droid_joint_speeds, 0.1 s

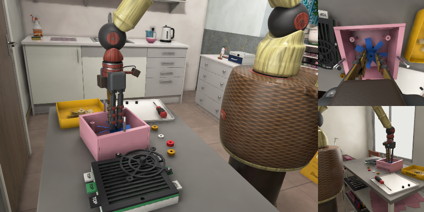R joints -13 31 39 75 1 35 -20, 629 147 86, -1 1 -100, 54 -84 -1, 29. Torso joints 368. Camera 510 848 434, -4 -93 -37, -100 2 7

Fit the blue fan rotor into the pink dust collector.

[0.00, 0.00, 0.00, 0.00, 0.00, 0.00, 0.00, 0.81, 0.000]
